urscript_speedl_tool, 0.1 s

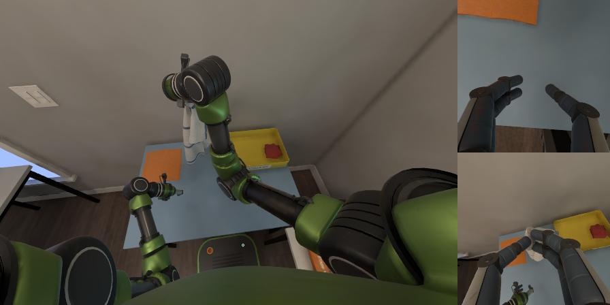R -136 323 443, -10 71 70, 99 12 1, 0, tips 0 -13 144, 12 3 145, -12 2 145. L -291 788 260, -2 98 17, 99 0 14, 36, tips 0 28 146, 12 -26 147, -12 -26 147. Base. Head -8 56. Camera 1698, 0 83 56, 100 0 0

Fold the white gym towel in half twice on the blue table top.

speedl(in_tool([0.000, 0.000, 0.000, 0.00, 0.00, 0.00]), a=5) # right
rq_move(255) # right
set_thumb([0.000, 0.000, 0.000]) # right
set_index([0.000, 0.000, 0.000]) # right
set_middle([0.000, 0.000, 0.000]) # right
speedl(in_tool([0.000, 0.000, 0.000, 0.00, 0.00, 0.00]), a=5) # left
rq_move(183) # left
set_thumb([0.000, 0.000, 0.000]) # left
set_index([0.000, 0.000, 0.000]) # left
set_middle([0.000, 0.000, 0.000]) # left
set_base([0.000, 0.000, 0.00])
set_head([0.00, 0.00])
